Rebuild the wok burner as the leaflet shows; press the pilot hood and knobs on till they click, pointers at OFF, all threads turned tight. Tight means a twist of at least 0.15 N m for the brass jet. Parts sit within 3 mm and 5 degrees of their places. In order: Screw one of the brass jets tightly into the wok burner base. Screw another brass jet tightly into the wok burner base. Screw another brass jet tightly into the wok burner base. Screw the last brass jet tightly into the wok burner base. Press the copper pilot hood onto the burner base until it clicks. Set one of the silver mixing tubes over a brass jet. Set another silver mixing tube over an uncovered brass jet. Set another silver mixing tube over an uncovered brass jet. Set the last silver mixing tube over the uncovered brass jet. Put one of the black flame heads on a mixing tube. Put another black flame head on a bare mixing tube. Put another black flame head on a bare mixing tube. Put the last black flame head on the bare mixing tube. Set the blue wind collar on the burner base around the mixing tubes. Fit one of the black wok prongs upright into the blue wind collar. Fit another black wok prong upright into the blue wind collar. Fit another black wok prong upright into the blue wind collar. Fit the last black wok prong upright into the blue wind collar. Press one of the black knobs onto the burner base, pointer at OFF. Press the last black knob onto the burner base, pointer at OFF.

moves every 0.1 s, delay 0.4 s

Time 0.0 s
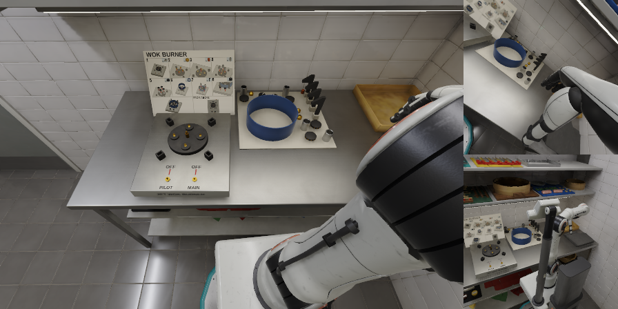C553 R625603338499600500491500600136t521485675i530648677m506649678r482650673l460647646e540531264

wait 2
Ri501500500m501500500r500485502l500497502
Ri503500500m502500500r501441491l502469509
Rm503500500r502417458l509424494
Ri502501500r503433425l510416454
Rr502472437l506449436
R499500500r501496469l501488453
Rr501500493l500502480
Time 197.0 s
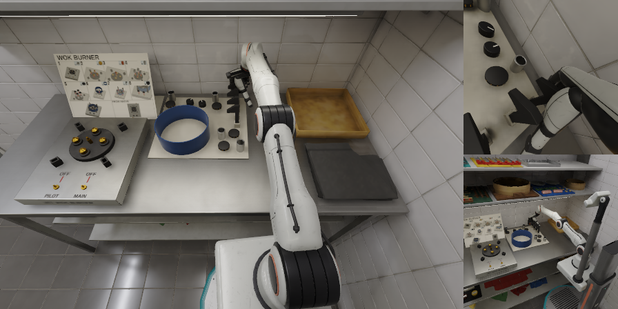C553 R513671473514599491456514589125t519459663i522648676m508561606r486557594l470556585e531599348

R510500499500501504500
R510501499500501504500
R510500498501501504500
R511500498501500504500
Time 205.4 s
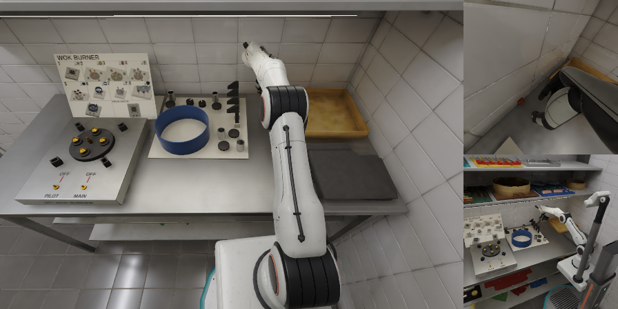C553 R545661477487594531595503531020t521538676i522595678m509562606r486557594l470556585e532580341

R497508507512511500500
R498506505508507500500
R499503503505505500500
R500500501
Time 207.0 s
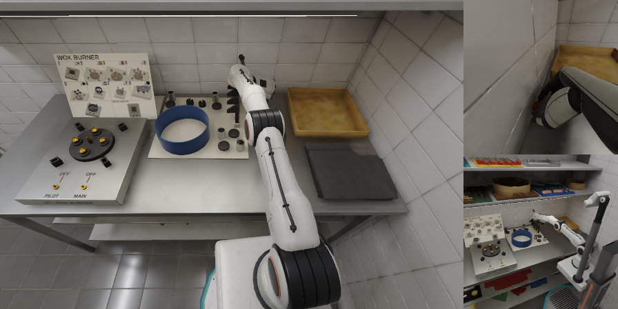C553 R544674490502581558600498499020t521538676i522595678m509562606r486557594l470556585e525604348

R501503499
hold
hold
R501504499500501499500
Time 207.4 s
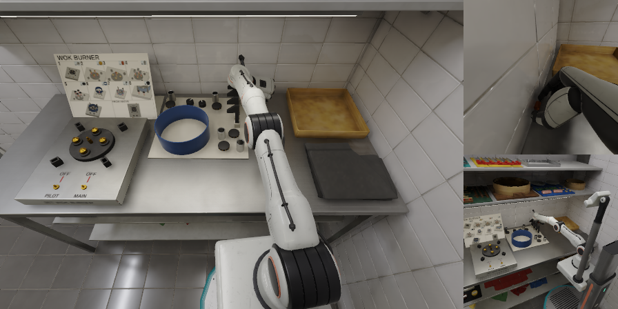C553 R544675491502581559600499499018t522539676i522595678m509562606r486557594l470556585e525607349

R501504500t499498501
R501504499500501499500t499498501
hold
R501505499
hold
Rm499500500
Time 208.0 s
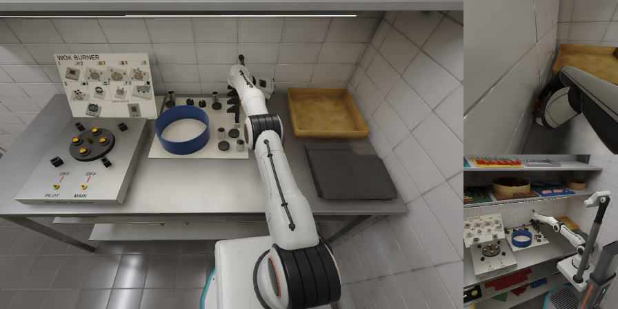C553 R544675492502581559600498499018t521539676i522595678m509562606r486557594l470556585e525609349

Rt501501500i500498500
Rt501508500i501492500
Rt501503500i500498500
Rt502515496i502487496m500500497r500501497l500500498
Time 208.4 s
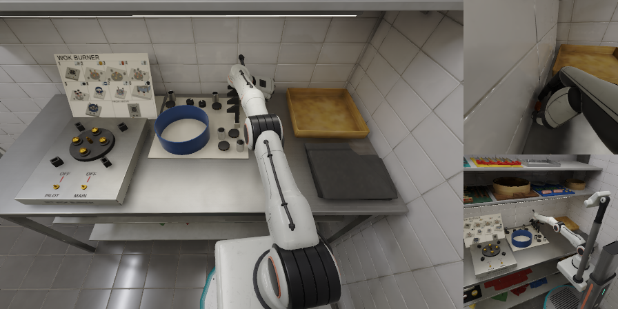C553 R544675492502581559600498499019t520539677i522595678m509562606r486557594l470556585e525609349

Rt503529491i503474491m501500495r500500496l500500496
Rt504536488i505469488r500500496l501500496
Rm500500495r500500496l501501496
Ri504474490m500500496r500500496l501501496
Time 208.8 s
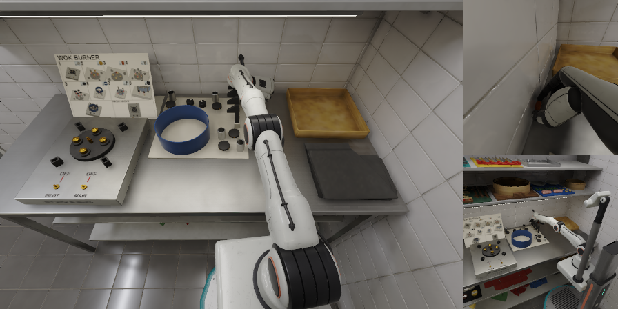C553 R543675492502581559600499499014t521541677i522591678m508562605r486557594l470556585e525609350

Rm500500496r500501496
Rm500500496r499501496l500501497
Rm500500496r499501496l500501497
Rm500500496r499501496l500501497
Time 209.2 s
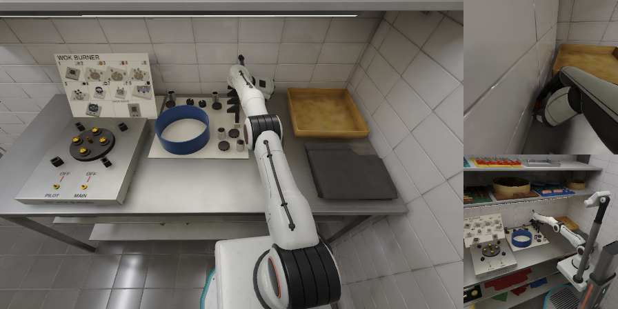C553 R543675492502581559600499498007t522545676i525584676m509562599r486557588l470557579e525609350

R503503498m500500496r500501497l500501497
R503500497
R502497495t504533488m500501497r500502498
R501494493
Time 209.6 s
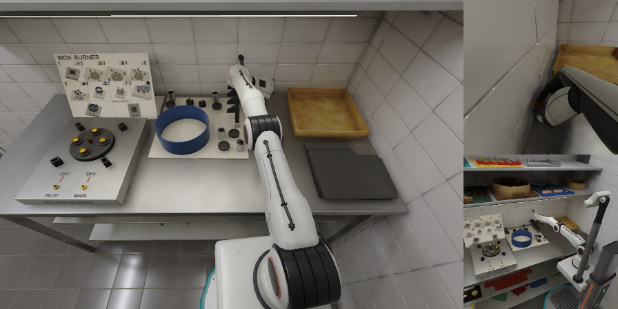C553 R543675492502581559600498498007t521545676i523583676m509562594r486558583l470558575e524609349

R501494489t503529489i504474489m500501499r499502499l500501499
R501493486t502517494i503484494
R501489484t503517494m500501501
R501485484t503515495i502491497
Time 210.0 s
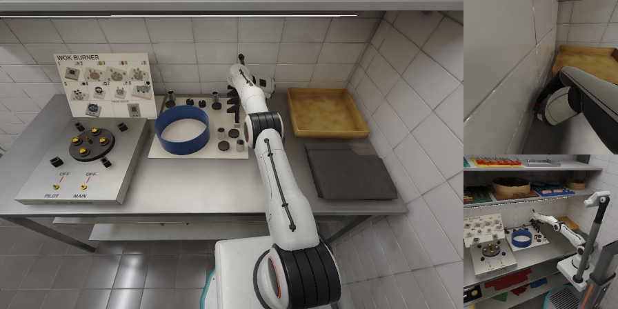C553 R544673491503580560600498498000t522555674i524578675m509563589r486559580l469559573e524606349

R501486486t502509497i500495498
R500489488t502503499i499500500m500500499
R500494492t501499500i498504501
Rt501496501i498506502
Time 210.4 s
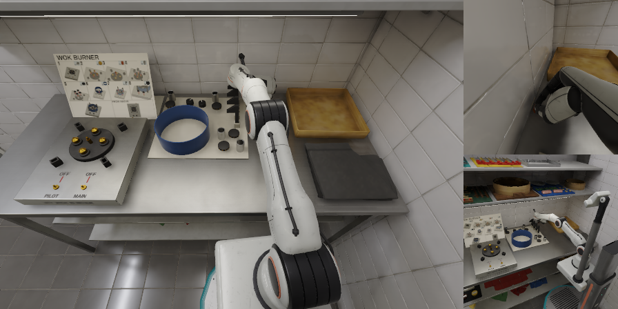C553 R544669485503580559600498498000t521559673i526572673m509564589r485561579l468560572e525594346

Rt501490503i498510504m499498517r500497514l502496512
Rt501489503
Rt500491503
Rt501495502r500500503
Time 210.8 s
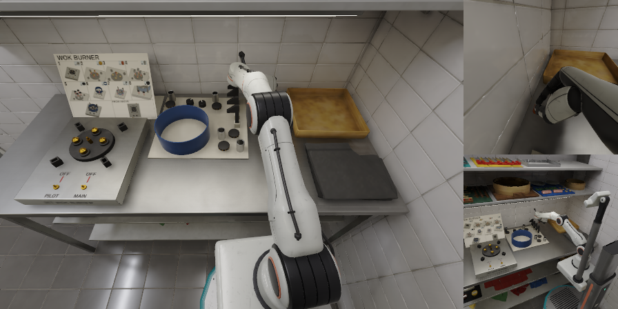C553 R544666481503581559600498498000t520557674i524576675m509564589r485561579l468560572e525585343

R501498499t501498501l500500501
Rt501501500
hold
R501499499t500502499
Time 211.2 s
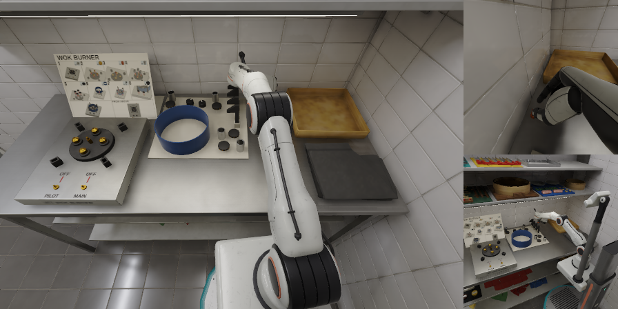C553 R544666481503581559600498498007t521545677i522585678m508562605r485558593l470556584e525586343

Rt500503499
hold
Rt500502500
hold
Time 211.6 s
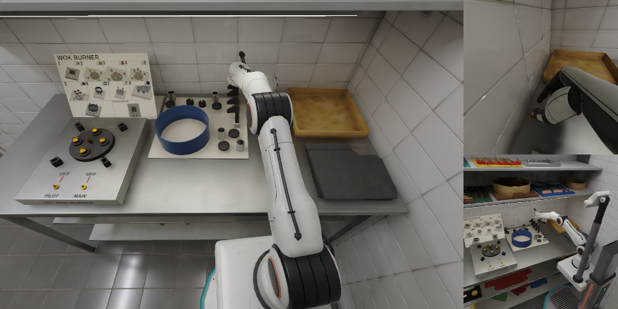C553 R544666481503581559600498498007t522545678i522585678m508562606r486557594l470556585e525586343

Rt500502500
Rt500502499i500498500
R499500504i500494500
R498502509
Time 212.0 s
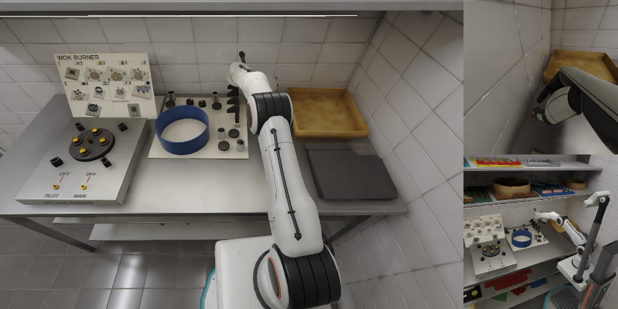C553 R544666481503581559600498498005t522548677i522585678m508562606r486557594l470556585e525586343

R498504513t500499500i501494499
R498504515i501494500
R498504514t500500501i500497500
R498506511501499501500t501510497i502490496m501500498r500500498l500500498
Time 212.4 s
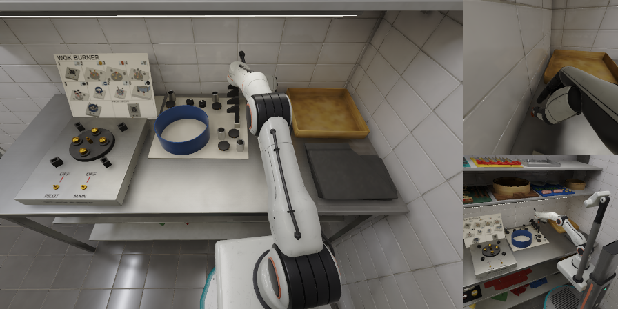C553 R544666483503581559600498498001t521550676i522581679m508562606r486557594l470556585e525587343

R499508507t502522492i503480490m501499495r500500496l501500496
R500509503t503531487i505473486r500500496l501501496
R500509501m500500495r500500496l501501496
R500508500m500500495r500500496l501501497
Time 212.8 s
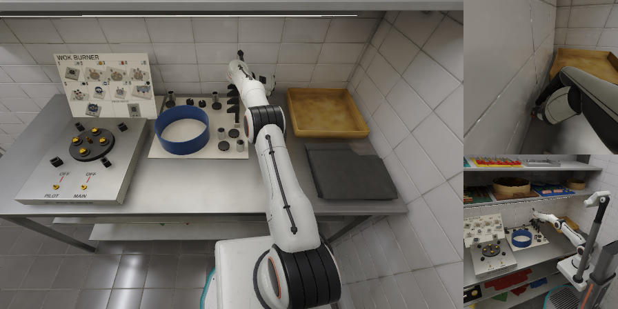C553 R543669489503581558600498498000t521549677i523575678m508562606r486557594l470556585e524599347

R501511500m500500496r500501496l501501497
R501513500m500500496r500501496l500501497
Rm500500496r500501496l500501497
R501513500m500500496r500501496l500501497
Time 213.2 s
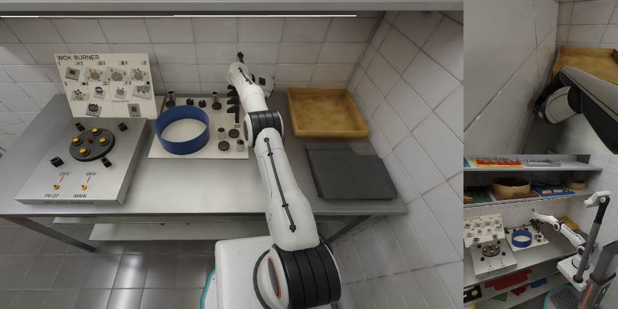C553 R542671491502580559600498499000t520557674i525570676m509562599r486557588l470557579e524605349

Rm500501496r500501496l500501497
Rr500501497
Rt504524491m500501498
R501509500t503516494i502483491m500500501r500501501l501500501
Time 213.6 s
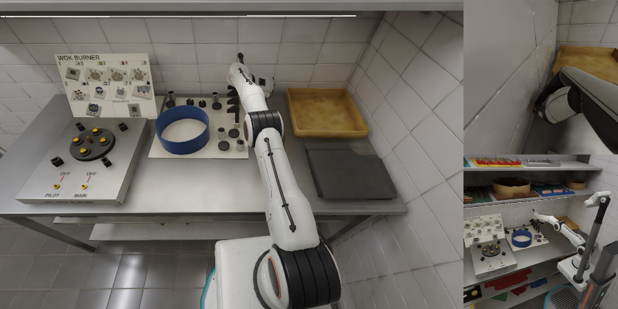C553 R542672491501580560600499499000t521557674i525571676m509562594r486558583l470558575e524605349

R501505499t502498500i499503498m500497505r500499506l502497504
R501500499t501483503i498520502m500500509r500498511l502496508
R501495498t500480503i497523503m500500507r500499507l501498509
R501489496t501479503m500500504r500500503
R501486493t502485502m499500503r500500503l500500504
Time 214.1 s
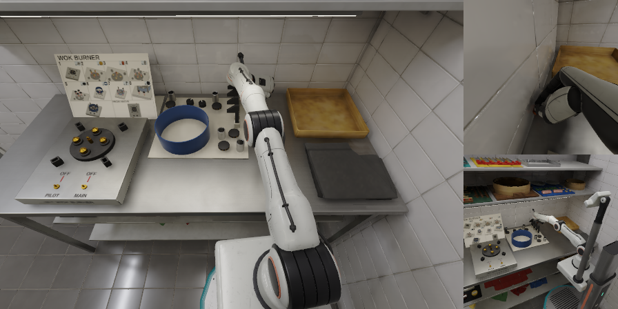C553 R542671491501580560600499499000t520557674i524571676m509563590r486559580l469559573e524604349

R502485491t503491501m499500503l500500502
R502488491t502496500m500500503r499500503
R502492493t501500500m500500503
Rt500502500m500500503
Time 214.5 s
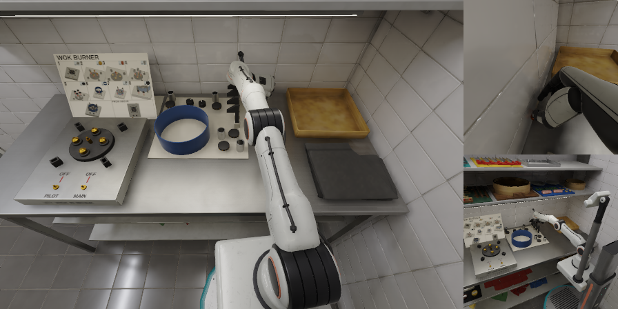C553 R543670490502581559600499499018t520539676i522594678m509562599r486558590l470556583e524602348

Rt500503500
R500499499t500504499
Rt500504499m500501501
Rt499504500
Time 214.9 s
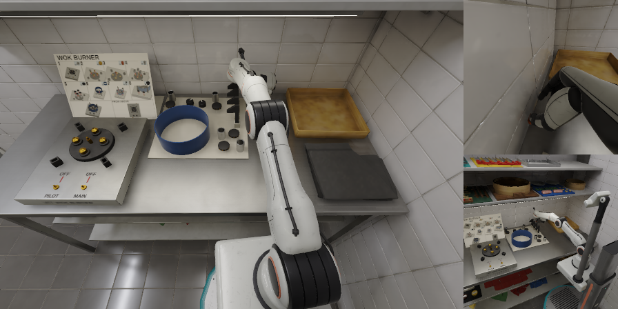C553 R543665487502580559600498499027t522531677i521596678m509561603r486557593l470556585e525593346

Rt499503500
R501499497t499503500
R501500493
R501500491
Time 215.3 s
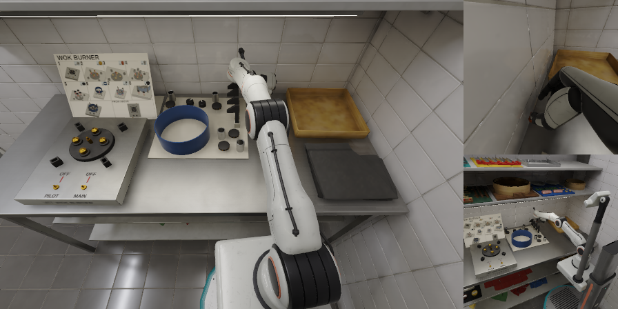C553 R543665487502581559600498499022t522535676i521596678m509561605r486557593l470556585e525593346

R500501489
R500501489t501501500
R500501488t501500500
R501501489
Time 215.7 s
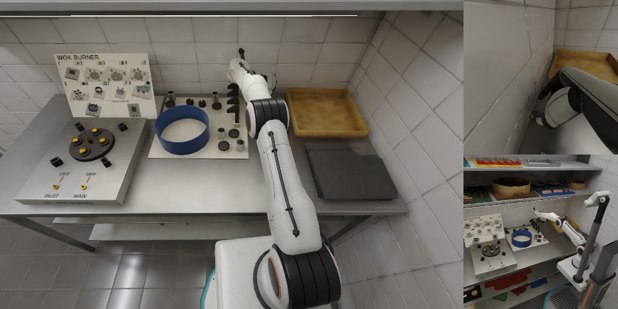C553 R543665486502581559600498499019t521538677i521596678m509562605r486557593l470556585e525591345

R501501489
R501501489
R500500491
R501500494
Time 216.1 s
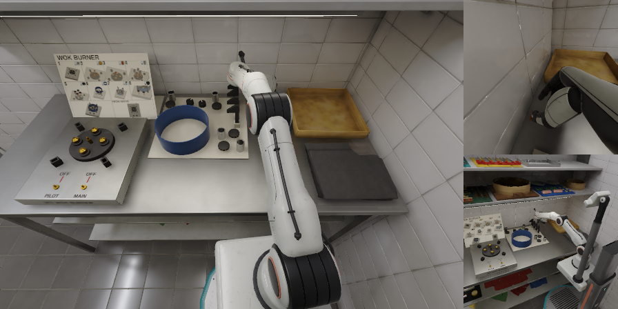C553 R543666481502580559600498499019t521539677i521596678m509562605r486557593l470556585e525585343

R501500497t501499500
R501499498
hold
hold
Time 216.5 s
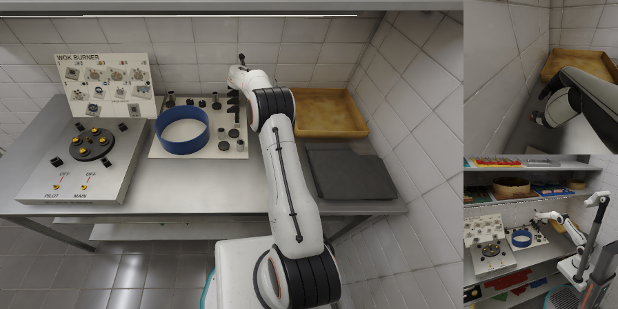C553 R543667477502580559600498499019t521539677i521596678m509562605r486557593l470556585e525581341

hold
R502499493499498500500
R504499486498496500500t499500500
R506498478497494500500
R507498473497493500500
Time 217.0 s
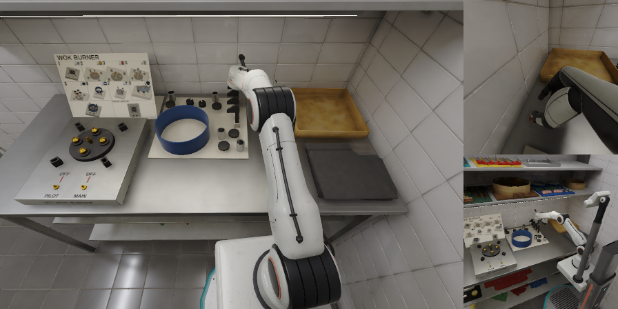C553 R543667477502581559600498499020t522538677i521596678m509562605r486557593l470556585e525580340

R507498471496492500500
R508499471496492500500
R508499471496492499500
R507499471496492499500t501501500
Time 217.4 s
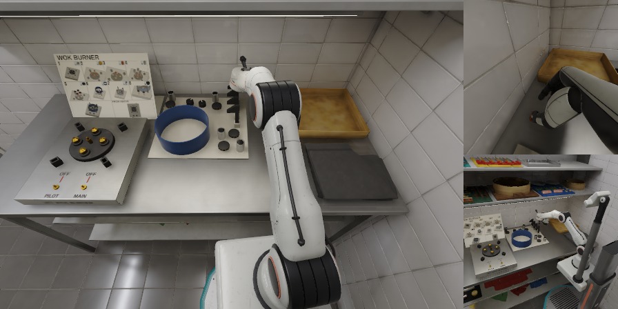C553 R544667471499582557600498504020t521537677i521596678m509562605r486557593l470556585e526573337

R507498471496492500500
R508499471496492500500
R507499471496492499500
R506499471495492499500
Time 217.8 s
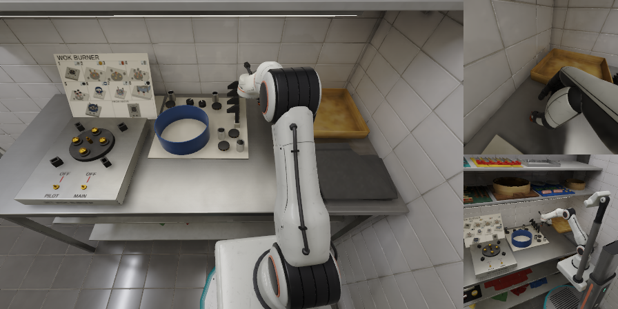C553 R547667459493585553599498516020t521537677i521596678m509562605r486557593l470556585e530561328

R507499471496492499500
R508499471496492499500
R507499471496491499500
R507499472496492499500
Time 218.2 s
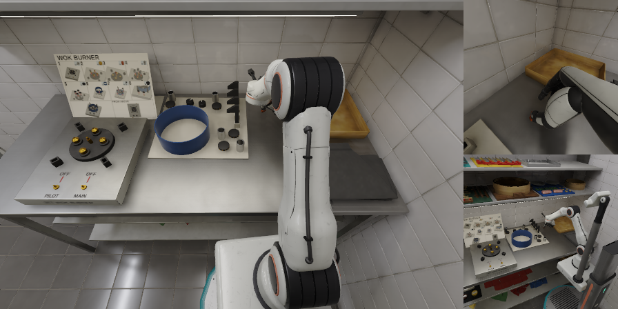C553 R550667446488587547596498529019t521538677i521596678m509562605r486557593l470556585e533553320

R506500471496492498500t500499500
R506500472497492498500
R505501477497493499500
R504503482497495499500
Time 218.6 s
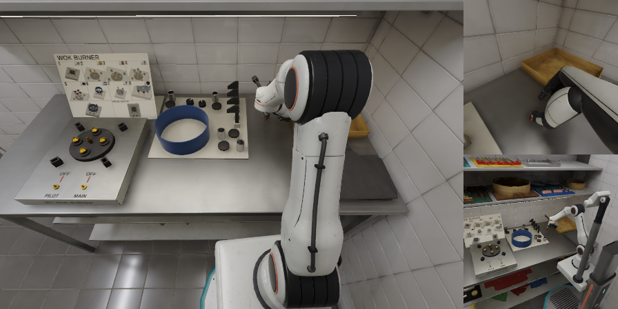C553 R552667434484590540591498541019t521538677i521596678m509562605r486557593l470556585e536546311

R503505489
R501506495499499500500t500501500
hold
hold
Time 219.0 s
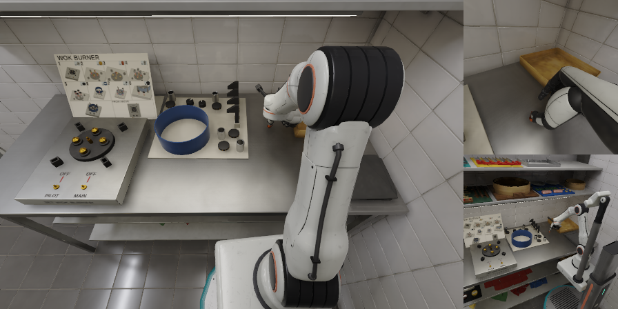C553 R554667422482592534586497551020t521537677i521596678m509562605r486557593l470556585e538541304

hold
hold
R500501499
R500503499
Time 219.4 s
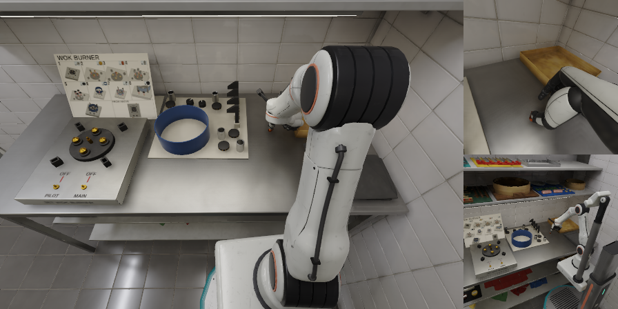C553 R555670420482593532585498553020t521538677i521596678m509562605r486557593l470556585e539541303

R501504499
R501505499
hold
Rt499499500
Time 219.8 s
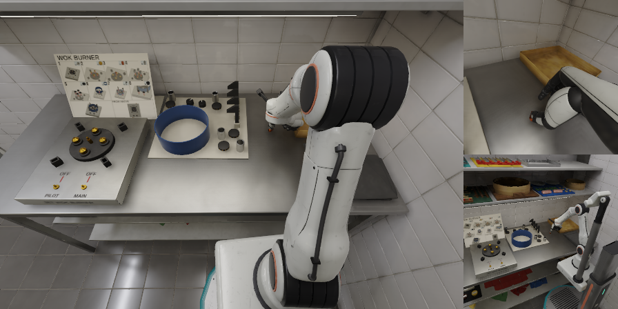C553 R555670420482593532585498553019t522538677i521596678m509562605r486557593l470556585e539541303

Rt498498500
hold
hold
R501504498t497498501
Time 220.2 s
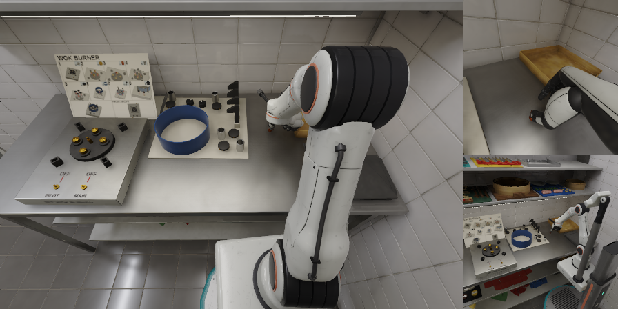C553 R555670420481593532585499553018t523539676i521596678m509562605r486557593l470556585e539541304

R502504496
R502504495t497497501
R503503494t496497501
R504503493
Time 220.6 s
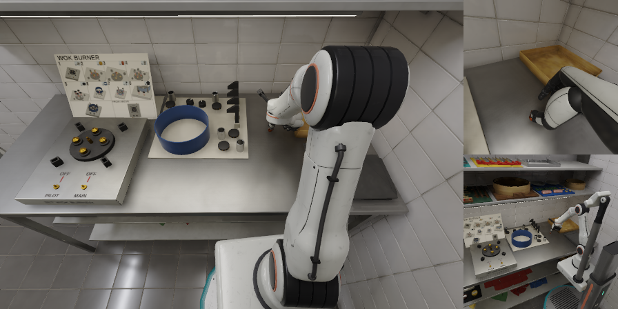C553 R555670420481593532585499553019t523539676i521596678m509562605r486557593l470556585e539541304

R504502494t495498500
R503502495t496499500
R502502495
Rt501501500
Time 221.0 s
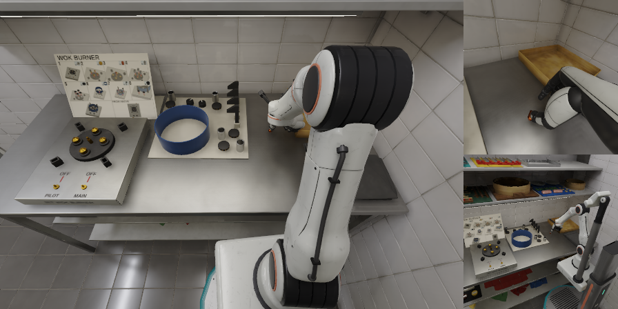C553 R556671418481593532585499553020t522537677i521596678m509562605r486557593l470556585e539541303

R501499498t503502500
hold
hold
hold
